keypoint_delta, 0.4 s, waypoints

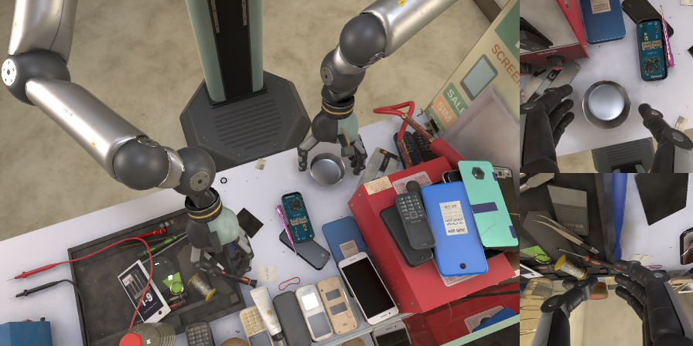R -74 712 94, 18 84 -51, 94 0 33, 24, tips 0 -22 145, 23 20 147, 0 20 147, -23 20 147. L 143 727 317, 3 94 -35, -100 0 -7, 97, tips 0 58 145, 23 -57 146, 0 -57 146, -23 -57 146. Camera 772, -1 93 38, 100 1 0

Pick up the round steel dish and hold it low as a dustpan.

R501518497501499500501499500t500499500i500500500m500500500r500500500 L501514499495499499503501501t500500499i500500500m500500500r500500500
